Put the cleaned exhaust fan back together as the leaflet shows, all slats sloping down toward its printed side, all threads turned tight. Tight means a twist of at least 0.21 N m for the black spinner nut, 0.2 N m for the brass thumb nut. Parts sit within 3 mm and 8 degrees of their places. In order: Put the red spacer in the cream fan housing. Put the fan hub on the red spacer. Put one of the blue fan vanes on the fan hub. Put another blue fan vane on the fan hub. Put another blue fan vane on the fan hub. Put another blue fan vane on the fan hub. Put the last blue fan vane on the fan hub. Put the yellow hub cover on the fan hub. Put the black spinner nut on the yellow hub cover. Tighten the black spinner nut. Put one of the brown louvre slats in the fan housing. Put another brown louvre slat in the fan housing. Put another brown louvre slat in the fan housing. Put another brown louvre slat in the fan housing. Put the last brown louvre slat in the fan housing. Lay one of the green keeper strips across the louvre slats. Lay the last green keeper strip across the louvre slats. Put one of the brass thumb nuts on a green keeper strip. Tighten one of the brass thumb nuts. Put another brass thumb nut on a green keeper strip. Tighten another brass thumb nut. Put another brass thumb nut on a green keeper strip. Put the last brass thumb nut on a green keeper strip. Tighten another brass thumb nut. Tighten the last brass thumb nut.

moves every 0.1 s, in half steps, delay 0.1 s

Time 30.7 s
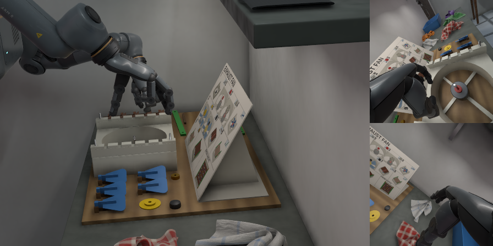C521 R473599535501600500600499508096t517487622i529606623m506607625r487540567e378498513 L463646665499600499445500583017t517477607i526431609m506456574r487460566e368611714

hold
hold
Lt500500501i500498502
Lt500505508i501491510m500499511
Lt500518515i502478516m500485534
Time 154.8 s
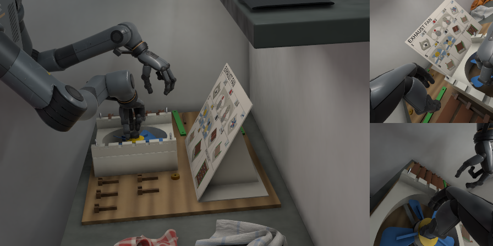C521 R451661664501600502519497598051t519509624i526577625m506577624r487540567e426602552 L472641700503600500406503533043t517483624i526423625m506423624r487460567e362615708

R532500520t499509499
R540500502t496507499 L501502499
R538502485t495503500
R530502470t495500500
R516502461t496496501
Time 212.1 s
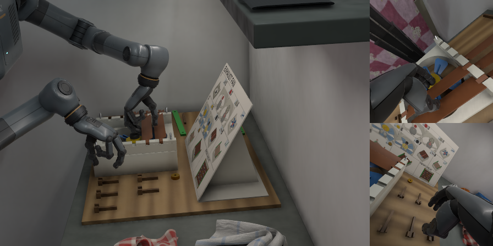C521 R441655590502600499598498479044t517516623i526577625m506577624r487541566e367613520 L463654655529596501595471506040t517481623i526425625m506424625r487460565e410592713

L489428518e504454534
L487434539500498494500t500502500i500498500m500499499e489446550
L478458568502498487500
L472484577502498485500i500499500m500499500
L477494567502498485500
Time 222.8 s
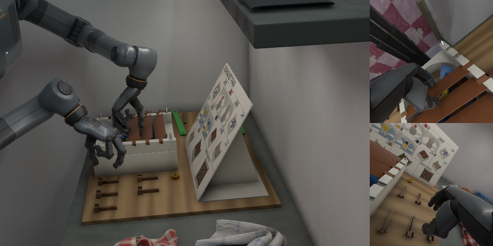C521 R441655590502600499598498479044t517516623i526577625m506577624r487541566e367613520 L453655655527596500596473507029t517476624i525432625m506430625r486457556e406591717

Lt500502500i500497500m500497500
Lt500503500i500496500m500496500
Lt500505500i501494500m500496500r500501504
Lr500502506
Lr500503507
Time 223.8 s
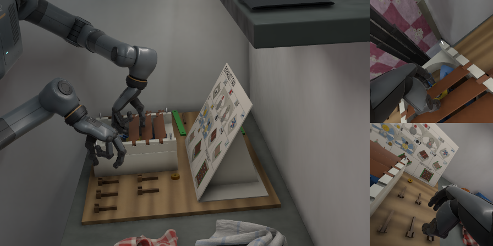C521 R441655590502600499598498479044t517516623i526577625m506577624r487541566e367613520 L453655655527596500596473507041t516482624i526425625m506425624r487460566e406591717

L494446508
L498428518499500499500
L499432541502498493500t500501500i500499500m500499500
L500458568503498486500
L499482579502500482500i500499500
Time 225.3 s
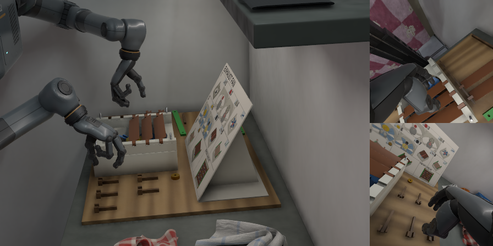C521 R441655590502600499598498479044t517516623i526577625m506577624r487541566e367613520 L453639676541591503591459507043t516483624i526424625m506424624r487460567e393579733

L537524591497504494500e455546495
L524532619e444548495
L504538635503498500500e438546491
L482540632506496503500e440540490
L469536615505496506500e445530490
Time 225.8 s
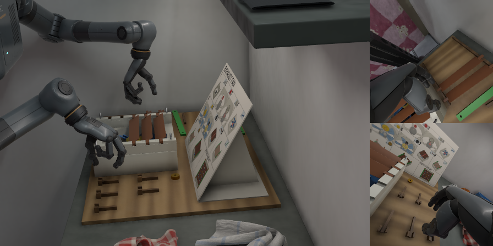C521 R441655590502600499598498479044t517516623i526577625m506577624r487541566e367613520 L461646701544590500590456506043t516483624i526424625m506424624r487460567e381591731

L469524582e461520492
L483512540503498503500e480510496
L494504511
hold
hold
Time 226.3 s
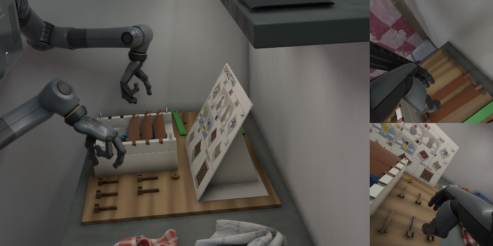C521 R441655590502600498598498479044t517516623i526577625m506577624r487541566e367613520 L455652720541591502591459508043t516483624i526424625m506424624r487460567e372595729

hold
L500518500e501492504
L500540500e504488507
L500558500e503500500
L500568500
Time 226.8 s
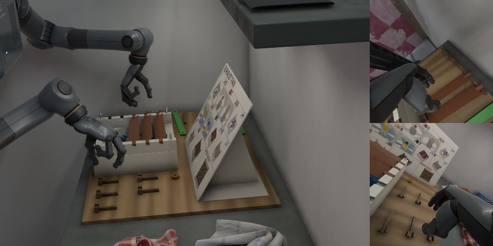C521 R441655590502600499598498479044t517516623i526577625m506577624r487541566e367613520 L455656719541591503591459508043t516483624i526424625m506424624r487460567e373594730

L500558500
L499542501
L500522500
L499508499
hold
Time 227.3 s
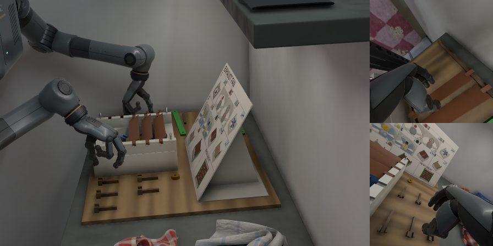C521 R441655590502600499598498479044t517516623i526577625m506577624r487541566e367613520 L455669719541591503591459508043t516483624i526424625m506424624r487460567e374597728

hold
hold
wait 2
L506514500
L511528501500500497500
L514532501
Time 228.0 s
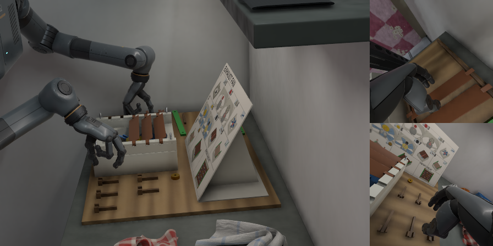C521 R441655590502600499598498479044t517516623i526577625m506577624r487541566e367613520 L456671720541591503591459508043t516483624i526424625m506424624r487460567e374597728

L513528499
L507516499
hold
Lt500494500i500505500m500505500
Lt500488500i499510500m500511500
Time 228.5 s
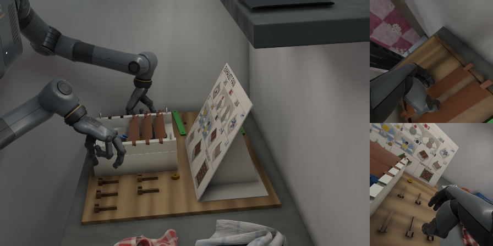C521 R441655590502600499598498479044t517516623i526577625m506577624r487541566e367613520 L458676720542591503591458508042t516483624i526425624m506424624r487460567e377599726

Lt500488500i499511500m500512500
Lt501499500i500499500m500499500
Lt502494498i500498499m500499499r500500498
Lt501494498i500498499r500500497
Lt501492498i500504499m500503499
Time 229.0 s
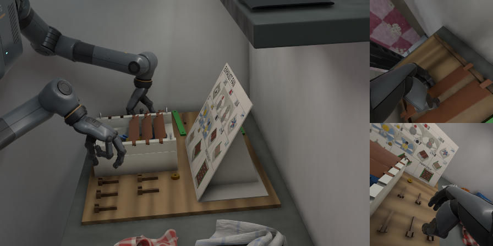C521 R441655590502600499598498479044t517516623i526577625m506577624r487541566e367613520 L458676719542591503590458508032t517477624i526429624m506429624r487460566e377599726

Lt500493499m500504499r500500497
Lr500500497
Lt500495499r500500497
Lr500500497
Lt500499500i500499500r500500499
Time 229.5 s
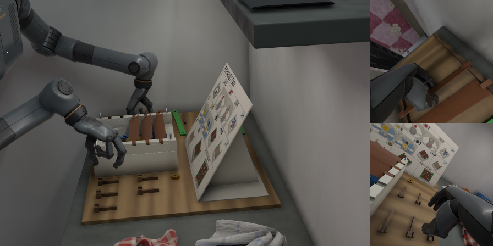C521 R441655590502600498598498479044t517516623i526577625m506577624r487541566e367613520 L458676720542591503590458508021t517470622i525433624m506432624r487460561e377599725

Lt500506501i500496501m500496501r500500502
Lt500512501i501492501m500492501r500500506
Lt500513501i501491501m500491501
Lr500500504
L500500500i501494500
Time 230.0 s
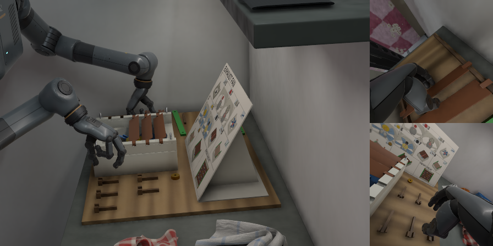C521 R441655590502600499598498479044t517516623i526577625m506577624r487541566e367613520 L458676719542591503590458508039t517482623i526427624m506425624r487460566e377599726

hold
Li500495500m500498500
Li500495501
Li500495501
Li501494501
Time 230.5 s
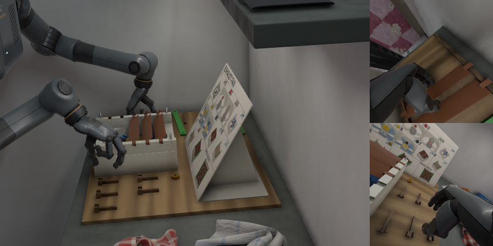C521 R441655590502600499598498479044t517516623i526577625m506577624r487541566e367613520 L458676719542591503590458508043t517483623i526425624m506423624r487460566e377599725

hold
Lm500500501
L497502500i501493500m500501500
Li501493501
hold
hold
hold
Li501493500
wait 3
L500504500
L500504500500498500500t500498500i500499500m500502500
Lt500492500i499507500m500508500
Lt500488500i499511500m500511500
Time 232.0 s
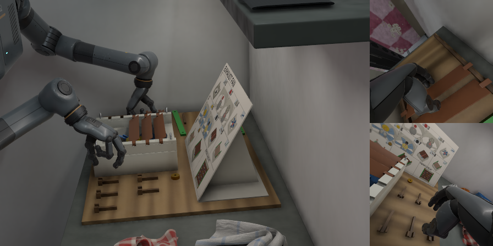C521 R441655590502600499598498479044t517516623i526577625m506577624r487541566e367613520 L458675719542591503590458508043t517483623i526423624m506424624r487460566e377599725

L503502500500500500500t500489500i499511500m500511500
Lt500499500i500498500m500499500
Lt501496499i500497500m500499499r500500498
Lt501495498m500500498r500500497
Lt501491498i500504499m500505499
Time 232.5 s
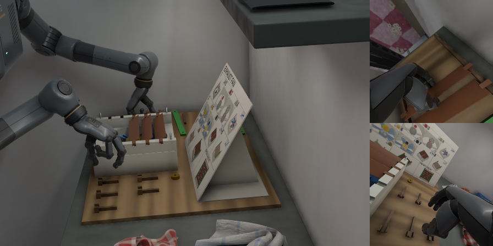C521 R441655590502600499598498479044t517516623i526577625m506577624r487541566e367613520 L458676719542591503590458508031t517478624i526429625m506430624r487460566e377599725

Lr500500497
Lr500500497
Li500501500
Li500501500r500500497
L499502499
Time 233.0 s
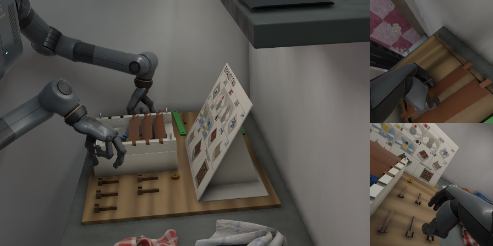C521 R441655590502600499598498479044t517516623i526577625m506577624r487541566e367613520 L458676719542591503590458508028t517476623i525432624m506431625r487460561e377599725

L499500499
L500498500r500499498
L500496500
L500494500
L500490500m500506498r500499499
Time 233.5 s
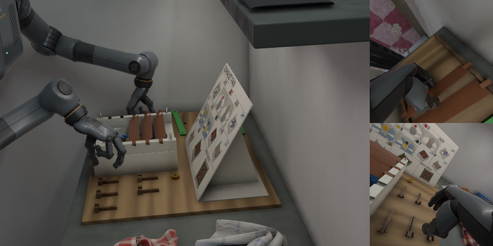C521 R441655590502600499598498479044t517516623i526577625m506577624r487541566e367613520 L458675719542591503591458508028t517476623i525432624m506430625r487459558e377599726

L500488500
L500486500
Lr500499499
L500496500
hold
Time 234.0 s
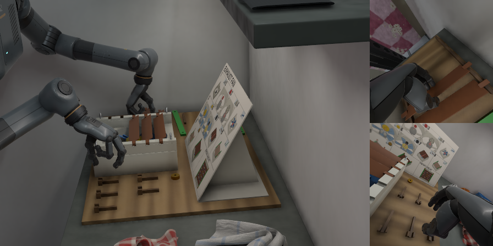C521 R441655590502600499598498479044t517516623i526577625m506577624r487541566e367613520 L458672719542591503591458508028t517476623i525432624m506430625r487458557e377598726

hold
hold
L500474500
L500444500
L500414500
L500394494e503448536
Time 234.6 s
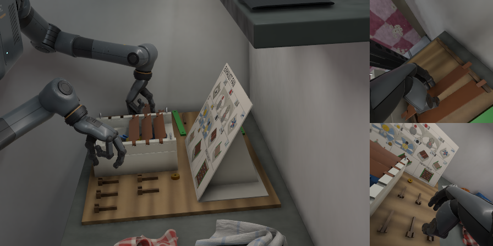C521 R441655590502600498598498479044t517516623i526577625m506577624r487541566e367613520 L458666719542591503590458508028t517476623i525432624m506430625r486457556e376596728

L504390478499500501500e514428542
L505396455498500504500e528426534
L506422424498502507500e542442519
L503450400498502507500e552460504
L495474385498502507500e554484491
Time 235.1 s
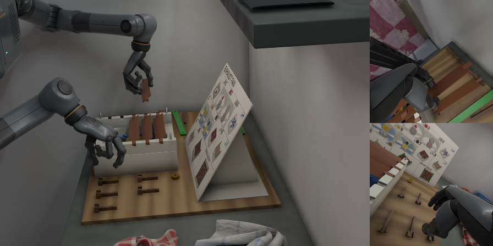C521 R441655590502600498598498479044t517516623i526577625m506577624r487541566e367613520 L459640710540592503591460508028t517476623i525432624m506430625r486457556e381580736

L489490381497502508500e553500481
L480496380497502508500e554508476
L473498384497502508500e552506474
L464506386497500508500e548510473
L458514392498500507500e540524466
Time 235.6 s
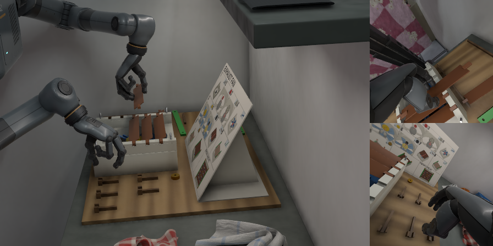C521 R441655590502600498598498479044t517516623i526577625m506577624r487541566e367613520 L454636678533594501594467506028t517476623i525432624m506430625r486457556e395579732

L456538405498502507500
L460558423497502506500t500494499m500507497
L468560448
L483548472499500501500
L492526488
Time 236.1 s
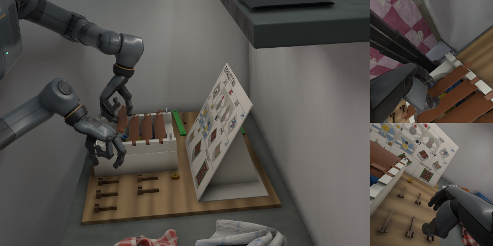C521 R441655590502600499598498479044t517516623i526577625m506577624r487541566e367613520 L444647655528596500596472506028t517476623i525432624m506430625r486457556e402589723

L497508497
hold
hold
hold
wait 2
L497508500501500501500
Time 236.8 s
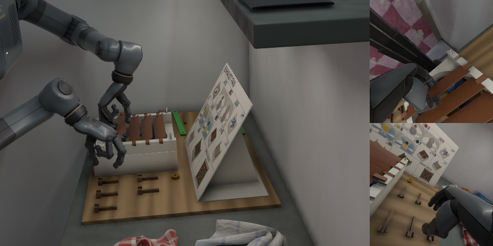C521 R441655590502600499598498479044t517516623i526577625m506577624r487541566e367613520 L443651654528596500596472506028t517476623i525432624m506430625r486457556e401590721

L497518500503500503500
L500522500
L500520500
L500512500
hold
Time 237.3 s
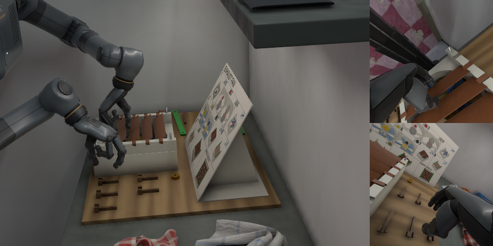C521 R441655590502600499598498479044t517516623i526577625m506577624r487541566e367613520 L443655654526596501596474506028t517476623i525432624m506430625r486457556e401592720

L500500500
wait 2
Lt500497500i500501500m500503499
Lt500501500i500501500m500500501
Li500499500m500499500
Lt500501500i500498500m500498500
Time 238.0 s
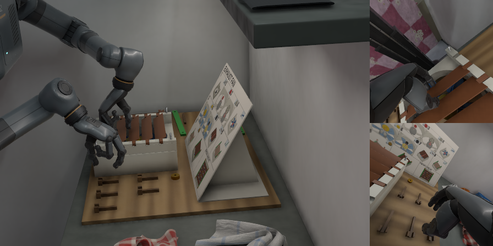C521 R441655590502600499598498479044t517516623i526577625m506577624r487541566e367613520 L443655654527596501596473506029t517477623i525432624m506430625r486457556e401592720

Lt500502500i500497500m500497500
Lt500503500i500496500m500496500
Lt500503500i500496500m500496500
Lr500501502
Lt500502500i500498500r500501505
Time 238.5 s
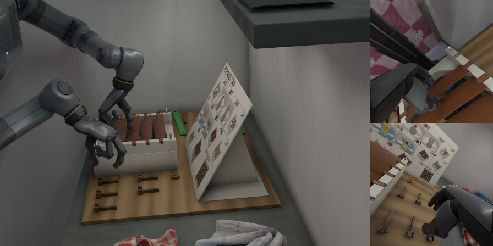C521 R441655590502600499598498479044t517516623i526577625m506577624r487541566e367613520 L443656654527596501596473506037t517480623i526427624m506426625r486457556e401592720

Li500498500r500502506
Lr500502506
Lr500501505
L499488501r500500504
L494470503
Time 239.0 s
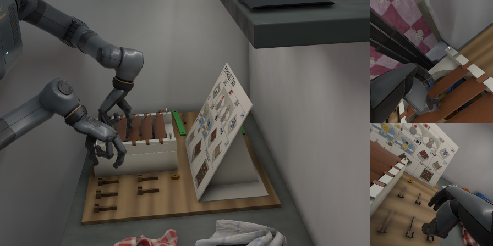C521 R441655590502600499598498479044t517516623i526577625m506577624r487541566e367613520 L443655654526596501596474506040t517481623i526425624m506425625r487460565e401592720

L498456513501500499500
L506446527502500496500
L516456547500500492500t500502500i500498500m500498499
L526478573501498483500
L526494579502498482500
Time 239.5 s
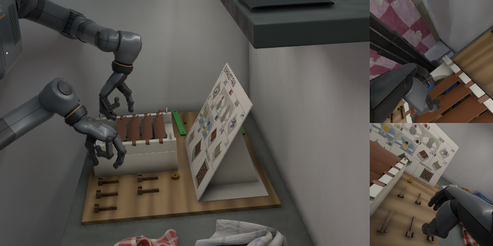C521 R441655590502600499598498479044t517516623i526577625m506577624r487541566e367613520 L445644662532595501595468506042t517482623i526424624m506424624r487460566e400586726

L520498566502500485500
L512500543501500489500
hold
hold
L501500499
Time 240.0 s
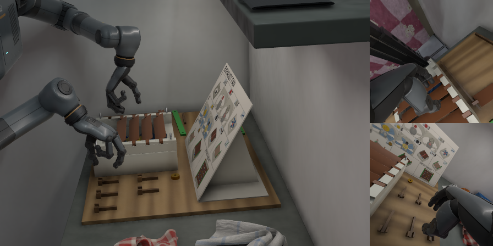C521 R441655590502600499598498479044t517516623i526577625m506577624r487541566e367613520 L449644674541591502591459507044t517483623i526423624m506423624r487460566e391579733

hold
L503500503
L518496516501502499500e497508497
L543492539502502496500e493516495
L565490568502502493500e489522494
